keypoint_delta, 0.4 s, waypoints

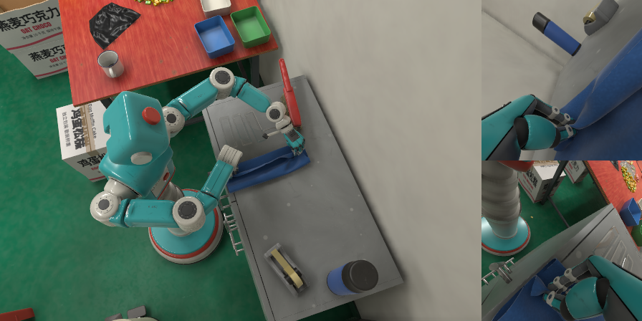R -86 1085 410, 13 91 -40, -27 42 87, 0, tips 11 18 82, 13 27 80, 3 27 82, -9 28 81, -18 30 73. L 141 1089 483, 23 93 -29, -57 37 73, 0, tips 10 -25 83, 15 -31 82, 4 -31 84, -9 -29 80, -18 -30 72. Camera 1908, -4 92 39, 100 5 0

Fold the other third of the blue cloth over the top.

R500500500500500500500500500t501516495i499494497m500497498l500500500 L501499499500500499500500499t502480491i497510495m499506497r500500500l500500500
